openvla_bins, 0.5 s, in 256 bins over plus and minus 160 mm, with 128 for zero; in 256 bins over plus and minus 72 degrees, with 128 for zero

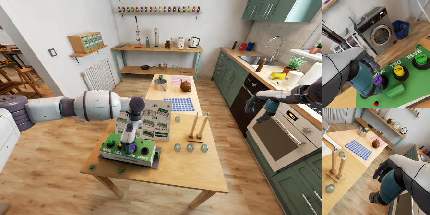R 464 34 532, 0 76 65, -6 -65 76, 45, tips 21 25 153, 34 90 155, 9 91 155. L -172 221 628, 0 76 65, 17 -64 74, 38, tips 22 -29 153, 34 -87 155, 9 -87 155. Base. Camera 714, 0 -76 -65

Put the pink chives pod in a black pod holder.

128 128 128 128 128 128 97 128 128 128 128 128 128 128 128 128 126 74 84 128 114 116 81 128 128 128 128 128 128 128 128 128 128 128 128
